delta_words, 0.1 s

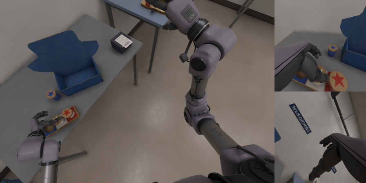R 73 286 404, -45 48 75, -56 -81 18, 96, tips 15 -12 123, 26 105 124, 5 106 125, -16 106 122, -40 102 103. L -477 665 110, 20 79 59, 95 0 -32, 67, tips 15 -6 124, 24 -88 125, 5 -88 125, -11 -40 66, -27 -37 59. Base. Camera 758, 0 93 36, 100 0 0

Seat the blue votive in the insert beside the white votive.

R up 1 away 1 L left 22 up 9 away 46 tipaway 0 open 1t500501500i500499500m500499500r500500499l500500500 B500500500
